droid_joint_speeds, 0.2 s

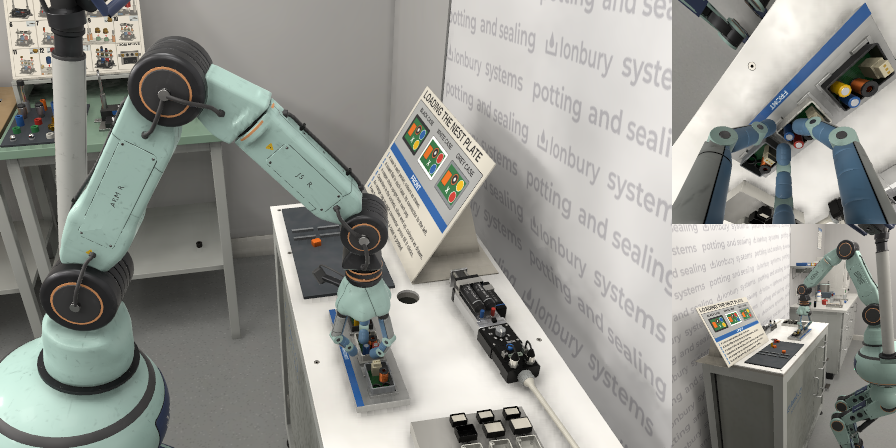R joints 11 12 115 4 43 -28, 399 -79 49, 1 1 -100, 97 24 2, 25, tips 0 -19 146, 17 10 146, -20 11 147. Torso joints 200. Base. Camera 185 -920 845, 17 83 -53, 98 -20 0

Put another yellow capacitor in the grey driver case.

[0.01, -0.08, -0.03, -0.01, 0.12, 0.01, 0.83, 0.000, -0.005, 0.000, 0.000, 0.000, 0.000, 0.014, -0.007, -0.001, 0.000, 0.000, 0.000, 0.00]
